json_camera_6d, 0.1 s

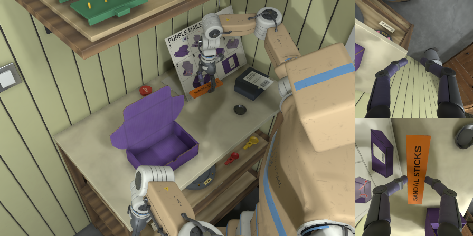R 123 -140 1427, -1 67 74, 56 61 -55, 34, tips 0 -20 146, 0 30 146. L -117 327 974, -16 60 78, -18 76 -62, 27, tips 0 22 146, 0 -22 147. Base. Camera 1053, 0 -67 -74
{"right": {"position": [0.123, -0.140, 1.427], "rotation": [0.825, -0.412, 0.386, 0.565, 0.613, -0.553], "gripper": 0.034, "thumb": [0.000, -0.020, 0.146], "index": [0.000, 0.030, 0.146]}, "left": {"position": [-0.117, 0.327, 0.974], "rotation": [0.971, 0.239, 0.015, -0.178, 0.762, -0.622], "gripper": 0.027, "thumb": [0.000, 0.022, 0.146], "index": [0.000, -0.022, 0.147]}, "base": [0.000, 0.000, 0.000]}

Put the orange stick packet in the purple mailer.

{"right": {"position": [0.123, -0.155, 1.411], "rotation": [0.826, -0.415, 0.382, 0.564, 0.611, -0.556], "gripper": 0.019, "thumb": [0.000, -0.005, 0.140], "index": [0.000, 0.004, 0.139]}, "left": {"position": [-0.117, 0.327, 0.974], "rotation": [0.971, 0.239, 0.015, -0.178, 0.763, -0.622], "gripper": 0.027, "thumb": [0.000, 0.022, 0.146], "index": [0.000, -0.023, 0.148]}, "base": [0.000, 0.000, 0.000]}
